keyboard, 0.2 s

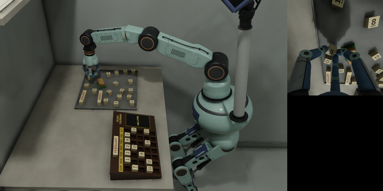R -291 901 1388, -1 100 0, 88 1 -47, 17, tips 0 -30 148, 8 6 147, -8 6 147. Base. Camera 960, 1 60 80, 100 -2 0

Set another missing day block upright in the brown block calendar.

> d12 r12 s22 e3 x15
